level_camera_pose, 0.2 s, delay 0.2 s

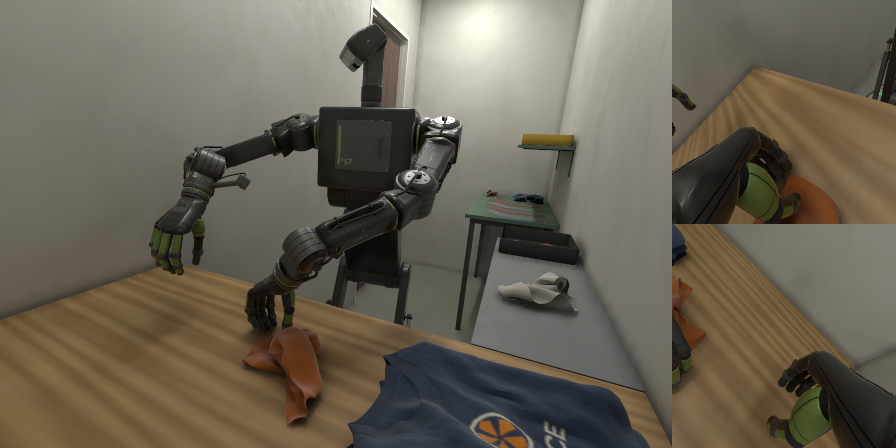R -302 266 693, 0 100 1, -29 1 -96, 40, tips 15 19 124, 21 74 126, 4 75 125, -12 75 121, -28 77 109. L -112 389 675, 1 100 -1, 73 -1 -68, 27, tips 15 -18 124, 21 -62 125, 4 -58 126, -12 -58 122, -28 -60 109. Base. Camera 405, 1 23 97, 100 -4 0
R425567423500600501471501404040t500500500i500500500m500500500r500500500l500500500 L472597419501600499573499432027t500500500i500500500m500500500r500500500l500500500 B500500500

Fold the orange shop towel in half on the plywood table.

L472598419500600500573499432019i500507500m500509500r500508500l501508500
